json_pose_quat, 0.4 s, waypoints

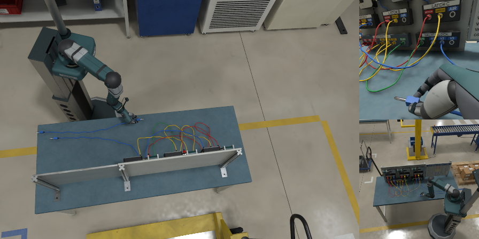R 501 -163 938, 66 28 -69, 35 -94 -5, 1, tips 14 35 124, 16 59 125, 6 44 63. Base. Camera 748 -864 2802, 3 38 -92, 98 19 11
{"arm": {"position": [0.501, -0.163, 0.938], "rotation": [0.090, -0.908, -0.153, -0.380], "gripper": 0.001, "thumb": [0.014, 0.035, 0.124], "index": [0.016, 0.059, 0.125], "middle": [0.006, 0.044, 0.063]}, "base": [0.000, 0.000, 0.000]}

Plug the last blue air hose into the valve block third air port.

{"arm": {"position": [0.497, -0.183, 0.942], "rotation": [0.127, -0.898, -0.048, -0.418], "gripper": 0.000, "thumb": [0.016, 0.049, 0.119], "index": [0.018, 0.047, 0.120], "middle": [0.006, 0.045, 0.063]}, "base": [0.000, 0.000, -0.001]}
